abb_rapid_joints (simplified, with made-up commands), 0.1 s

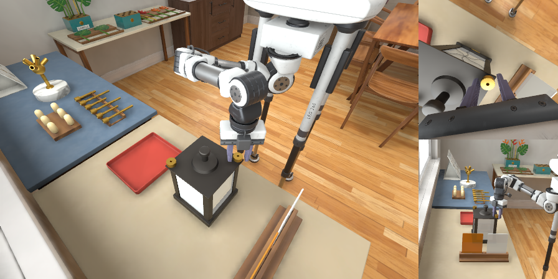R joints 49 102 -71 115 -71 102 -148, 645 78 204, 0 0 -100, -63 78 0, 38. Torso joints 536. Base. Camera 995 247 662, -55 -43 -71, -61 79 -1
MoveAbsJ [48.7,101.8,-70.6,115.1,-70.8,101.9,-148.4], v10, fine, tool0;
g_MoveTo 37.9;
Set_torso [535.9];
Set_base [0.0,0.0,0.0];

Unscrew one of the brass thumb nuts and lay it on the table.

MoveAbsJ [50.0,105.6,-72.9,114.9,-68.6,98.1,-118.9], v200, fine, tool0;
